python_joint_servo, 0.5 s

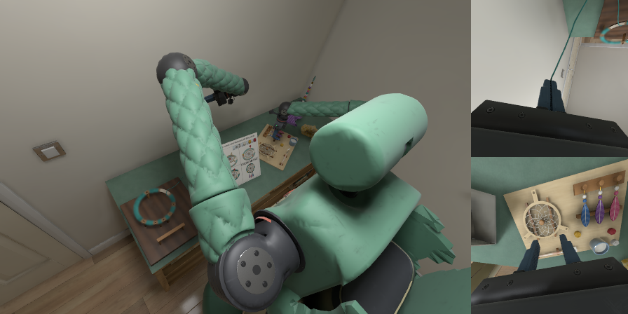R joints 74 80 -102 104 80 -64 3, 621 -611 169, 0 1 -100, 40 -92 -1, 41. L joints 107 -11 -124 77 79 -111 -37, 823 -144 446, 39 80 -44, -90 43 -1, 1. Torso joints 921. Base. Camera 62 371 1130, 42 -49 -76, -61 -78 16
right.servo_j([1.295, 1.398, -1.772, 1.810, 1.396, -1.120, 0.048])
right.gripper.move(0.041)
left.servo_j([1.865, -0.185, -2.168, 1.341, 1.371, -1.930, -0.639])
left.gripper.move(0.001)
torso.move(0.921)
base.move(0.000, 0.000, 0.000)

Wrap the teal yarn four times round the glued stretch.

left.servo_j([1.680, -0.133, -2.140, 1.239, 1.488, -1.913, -0.419])
left.gripper.move(0.000)
